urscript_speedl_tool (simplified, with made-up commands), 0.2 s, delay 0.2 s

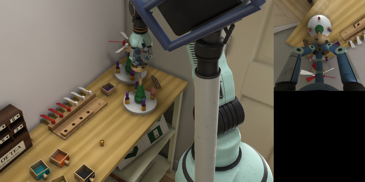R 22 800 1118, 0 100 0, -96 0 29, 12, tips 0 -13 146, 13 7 146, -12 7 146. Base. Camera 1815, 1 65 76, 100 -1 0

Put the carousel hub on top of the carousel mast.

speedl(in_tool([0.014, -0.006, 0.047, 0.01, -0.02, 0.04]), a=5)
rq_move(254)
set_thumb([0.000, 0.000, 0.000])
set_index([-0.005, -0.003, -0.003])
set_middle([0.000, 0.000, 0.000])
set_base([0.000, 0.000, 0.00])
